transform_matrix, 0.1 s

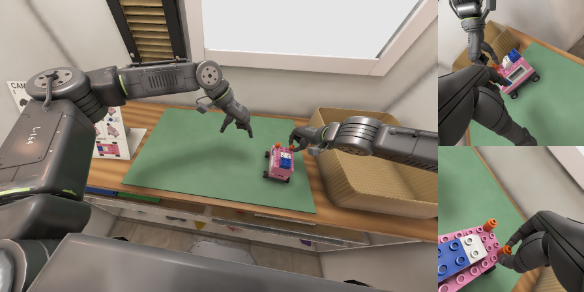R 484 -202 133, 7 4 -100, 92 39 8, 4, tips 13 28 105, 13 52 105, 6 38 54, -9 36 48, -18 34 44. L 472 3 183, 0 0 -100, 12 99 0, 61, tips 13 11 103, 13 -89 104, 5 -37 62, -8 -34 56, -18 -33 50. Base. Head 8 51. Camera 128 10 538, 62 9 -78, 15 -99 0
right matrix: -0.390 0.918 0.068 0.484 0.921 0.388 0.044 -0.202 0.014 0.080 -0.997 0.133; gripper: 0.004; thumb: 0.013 0.028 0.105; index: 0.013 0.052 0.105; middle: 0.006 0.038 0.054; ring: -0.009 0.036 0.048; little: -0.018 0.034 0.044
left matrix: -0.993 0.116 0.000 0.472 0.116 0.993 0.003 0.003 0.000 0.003 -1.000 0.183; gripper: 0.061; thumb: 0.013 0.011 0.103; index: 0.013 -0.089 0.104; middle: 0.005 -0.037 0.062; ring: -0.008 -0.034 0.056; little: -0.018 -0.033 0.050
base: 0.000 0.000 0.000
head: 0.148 0.895

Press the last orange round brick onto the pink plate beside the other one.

right matrix: -0.390 0.918 0.067 0.484 0.921 0.388 0.044 -0.202 0.015 0.079 -0.997 0.125; gripper: 0.000; thumb: 0.014 0.036 0.102; index: 0.014 0.043 0.102; middle: 0.005 0.038 0.054
left matrix: -0.993 0.116 0.000 0.472 0.116 0.993 0.003 0.002 0.000 0.003 -1.000 0.183; thumb: 0.013 0.010 0.103
head: 0.146 0.895
